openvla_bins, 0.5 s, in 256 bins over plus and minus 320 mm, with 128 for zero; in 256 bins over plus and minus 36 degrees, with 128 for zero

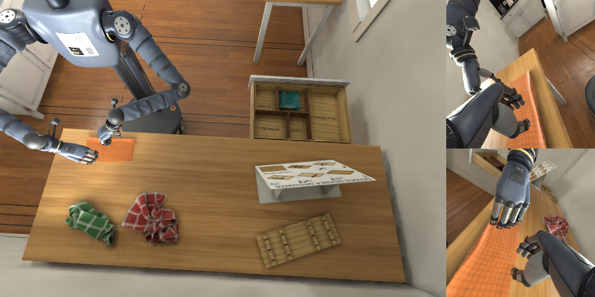R -660 25 1020, 1 26 97, 97 22 -7, 31, tips 15 24 124, 21 70 125, 4 70 125, -12 70 122, -28 72 109. L -562 -59 1050, -1 36 93, 97 -21 10, 30, tips 15 -24 124, 21 -69 125, 4 -69 126, -13 -70 122, -27 -72 110. Base. Camera 1202, 1 -30 -95

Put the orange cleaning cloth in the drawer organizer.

141 132 131 128 116 89 83 128 128 128 128 128 128 128 128 128 128 128 128 128 128 128 117 131 131 126 142 167 81 128 128 128 128 128 128 128 128 128 128 128 128 128 128 128 128 128 128
